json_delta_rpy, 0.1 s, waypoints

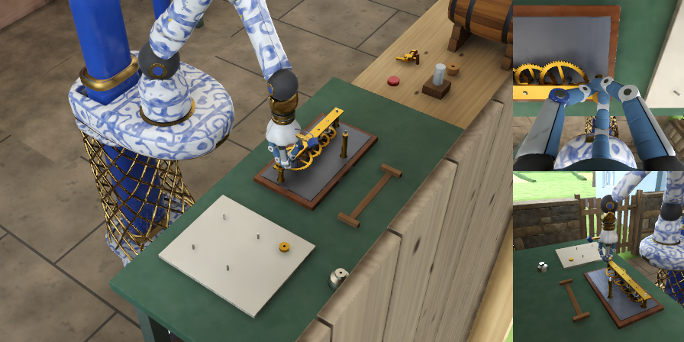R 454 24 909, 1 -1 -100, -50 -86 0, 10, tips 0 -12 146, 12 -10 144, 11 2 138. Base. Camera 1177 -970 2094, -45 55 -70, 79 61 -4

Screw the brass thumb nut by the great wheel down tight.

{"arm": {"position": {"x": -5.8, "y": -0.8, "z": -1.9}, "rotation": {"roll": 0.0, "pitch": 0.7, "yaw": 0.2}, "grip": 0.00, "thumb": {"thumb_x": 0.0, "thumb_y": 2.7, "thumb_z": -0.1}, "index": {"index_x": -7.0, "index_y": 13.0, "index_z": 1.0}, "middle": {"middle_x": -13.0, "middle_y": -2.0, "middle_z": 7.0}}, "base": {"forward": 0.4, "left": 0.2, "turn_left": 0.0}}
